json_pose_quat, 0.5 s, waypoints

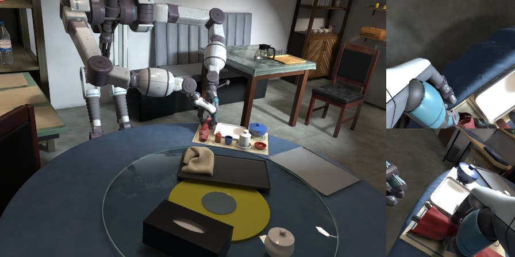R 677 339 25, 1 2 -100, 64 77 2, 8, tips 21 46 153, 30 73 155, 6 75 154. L 573 439 44, 77 -63 -13, 3 -16 99, 13, tips 21 -41 153, 29 -75 154, 6 -75 155. Base. Camera 2048 -608 794, -76 48 -43, 49 86 9
{"right": {"position": [0.677, 0.339, 0.025], "rotation": [0.002, 0.338, 0.941, 0.011], "gripper": 0.008, "thumb": [0.021, 0.046, 0.153], "index": [0.030, 0.073, 0.155], "middle": [0.006, 0.075, 0.154]}, "left": {"position": [0.573, 0.439, 0.044], "rotation": [0.580, 0.695, 0.286, 0.315], "gripper": 0.013, "thumb": [0.021, -0.041, 0.153], "index": [0.029, -0.075, 0.154], "middle": [0.006, -0.075, 0.155]}, "base": [0.000, 0.000, 0.000]}

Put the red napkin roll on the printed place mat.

{"right": {"position": [0.677, 0.338, 0.026], "gripper": 0.014, "thumb": [0.021, 0.041, 0.153], "index": [0.029, 0.075, 0.155], "middle": [0.006, 0.074, 0.154]}, "left": {"position": [0.573, 0.439, 0.043], "gripper": 0.014, "index": [0.030, -0.075, 0.154]}}
